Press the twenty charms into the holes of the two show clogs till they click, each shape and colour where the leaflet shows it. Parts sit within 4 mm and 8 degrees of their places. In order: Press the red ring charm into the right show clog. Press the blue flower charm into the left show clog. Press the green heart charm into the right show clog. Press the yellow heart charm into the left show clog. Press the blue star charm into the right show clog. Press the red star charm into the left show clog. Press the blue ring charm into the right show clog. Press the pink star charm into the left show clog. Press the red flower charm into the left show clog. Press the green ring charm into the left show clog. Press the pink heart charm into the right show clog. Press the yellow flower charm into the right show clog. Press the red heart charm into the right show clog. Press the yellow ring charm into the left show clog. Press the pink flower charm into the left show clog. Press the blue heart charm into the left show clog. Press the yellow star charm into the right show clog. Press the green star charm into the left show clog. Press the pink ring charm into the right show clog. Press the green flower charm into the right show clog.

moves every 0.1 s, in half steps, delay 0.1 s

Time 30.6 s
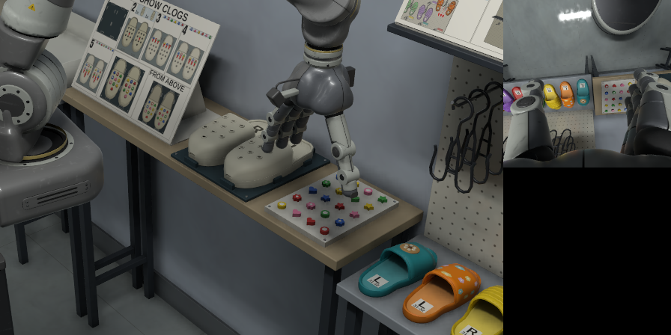C530 R533672548500600500444500583152t500408676i530590678m500590678r470590678e445558558

hold
Ri500503499r500503499
Ri500513494r500513494
Ri500520490r500520490
Ri500528483r500528483
Ri500521485r500521485
Ri500511491r500511491
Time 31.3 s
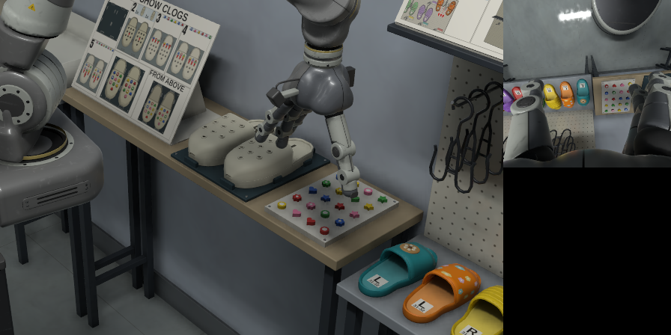C530 R533672548500600500444500583152t500407676i530616665m500590678r470616665e445558558

Ri500505496r500505496
hold
Rt500501500i500507494m500499500r500507494
R500504504500506500500t500509500m500491500
R502512510500514500500t500512500m500488500
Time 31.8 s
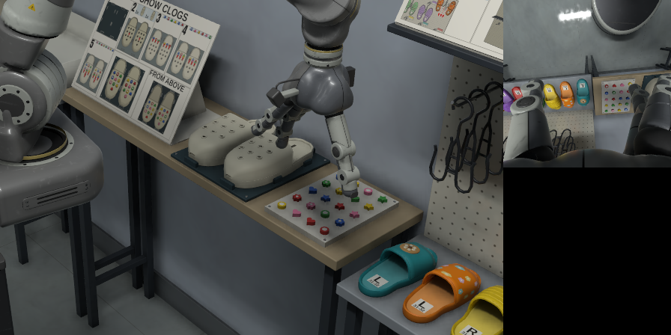C530 R533673548500600500446500584152t500410676i530623658m500587679r470624658e445559558

R504520516500522500500t500511499m500489499
R506526520500530498500t500509499m500490499
R505530526502536498500t500507500m500489500
R505534530502542498500t500507500m500488500
R507540532500546498500t500507500m500488500
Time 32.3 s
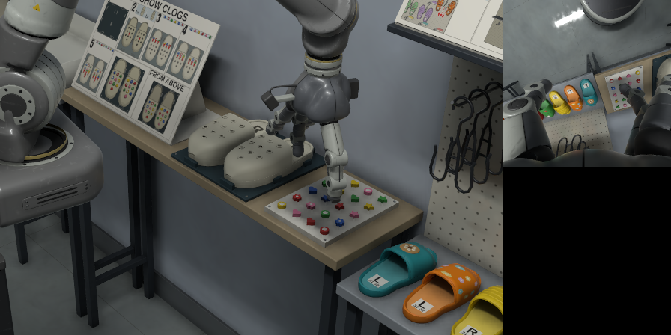C530 R534680554501600501474500597120t500425676i530625657m500568678r470625657e449560560

R509542534500548498500t500507500m500488500
R509544536502550498500t500508500m500488500
R509548538502552498500t500508499m500488500
R509550538500554498500t500509499m500488497
R511552540500556498500t500509500m500488492
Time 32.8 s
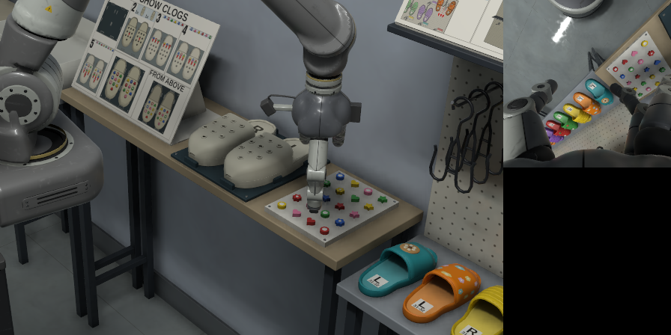C530 R537692563502600500518499598094t500435676i530625657m500551678r470625657e455563564

R511552540500556498500t500509500m500487486
R511552540500556500500t500510500m500488485
R513552540500554500500t500510500m500489490
R513554538500554498500t500510497m500490496
R513552536502554500500t500512490m500489499
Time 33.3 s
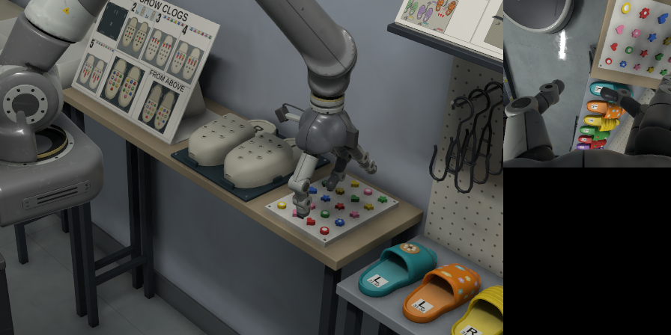C530 R541708576502600498571500571057t500449675i530625657m500530660r470625657e467571576

R511550536502552500500t500512486m500495500
R513548534500548500500t500513485m500495500
R511546534502544500500t500511490m500497500
R511542530502540500500t500508495m500497500
R509538526502536500500t500506499
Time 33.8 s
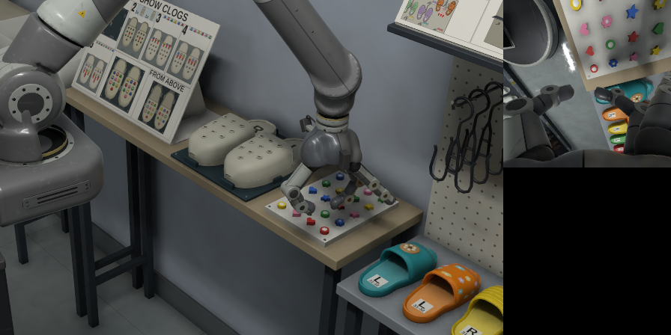C530 R544722585500600499595500532030t500468657i530625657m500522660r470625657e476581586

R510532522502530498500t500505501
R508526518502524498500t500507501
R504516510500516500500
R502504504500506500500t500500499m500499500
R500500500t500501499i500499501m500495498r500499501
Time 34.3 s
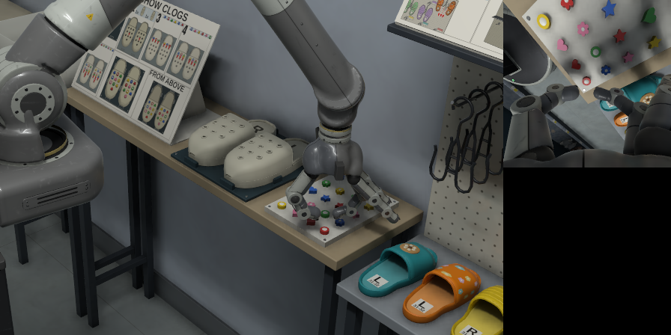C530 R546728589500600500599500512022t500475658i530625657m500521660r470625657e479585590

Rt500502500i500499500m500499500r500499500
Rt500503499i500499501m500496498r500499501
R500510500t500502501i500502498m500502501r500502498
R498524500
R498530500i500503497m500503501r500503497
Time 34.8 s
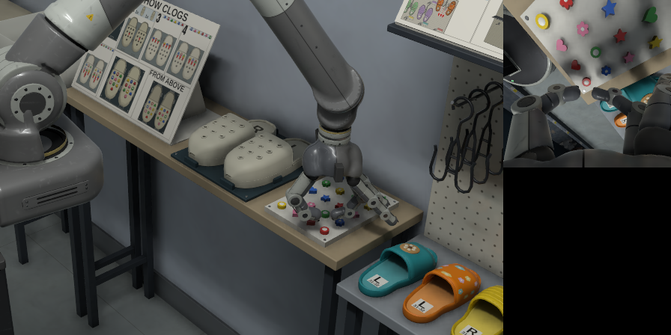C530 R545730589500600500599500512019t500477658i530623659m500519660r470623659e480587590

R500526500
R500520500
R500514500t500500499i500503497r500503497
R500508500
hold
